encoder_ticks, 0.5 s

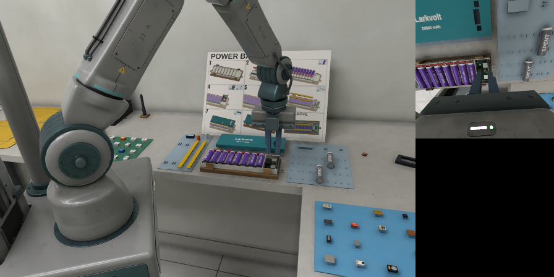R joints -16 35 9 109 -9 37 -31, 508 192 65, 0 0 -100, 88 -47 0, 13. Torso joints 526. Base. Camera 221 -528 501, 13 88 -46, 98 -19 -8
1863,2443,2150,3283,1949,2471,1690,13,526,0,0,2048

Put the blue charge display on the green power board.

1680,2429,2152,3308,1949,2463,1877,36,526,0,0,2048
